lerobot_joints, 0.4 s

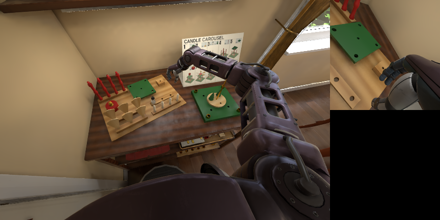R joints 77 42 -84 75 82 -51 2, 613 -173 143, -6 0 -100, 86 52 -5, 32, tips 12 18 105, 20 61 106, 6 62 105, -9 34 55, -18 33 50. Torso joints 656. Base. Camera 120 -18 604, 53 -12 -84, -22 -98 0
{"j1.pos": 77.0, "j2.pos": 42.2, "j3.pos": -83.9, "j4.pos": 75.0, "j5.pos": 82.2, "j6.pos": -50.9, "j7.pos": 1.9, "grip.pos": 39, "thumb_x.pos": 12.4, "thumb_y.pos": 17.5, "thumb_z.pos": 104.7, "index_x.pos": 20.0, "index_y.pos": 61.4, "index_z.pos": 105.6, "middle_x.pos": 5.7, "middle_y.pos": 61.9, "middle_z.pos": 105.3, "ring_x.pos": -8.8, "ring_y.pos": 34.3, "ring_z.pos": 55.1, "little_x.pos": -18.3, "little_y.pos": 33.2, "little_z.pos": 49.6, "t1.pos": 655.7, "forward.pos": 0.0, "left.pos": 0.0, "turn_left.pos": 0.0}

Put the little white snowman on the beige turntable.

{"j1.pos": 76.1, "j2.pos": 36.0, "j3.pos": -88.7, "j4.pos": 89.7, "j5.pos": 62.7, "j6.pos": -49.8, "j7.pos": 28.5, "grip.pos": 39, "thumb_x.pos": 12.5, "thumb_y.pos": 17.4, "thumb_z.pos": 104.7, "index_x.pos": 20.0, "index_y.pos": 61.5, "index_z.pos": 105.6, "middle_x.pos": 5.7, "middle_y.pos": 61.9, "middle_z.pos": 105.3, "ring_x.pos": -8.8, "ring_y.pos": 34.3, "ring_z.pos": 55.1, "little_x.pos": -17.9, "little_y.pos": 33.2, "little_z.pos": 48.9, "t1.pos": 654.5, "forward.pos": 0.0, "left.pos": 0.0, "turn_left.pos": 0.0}
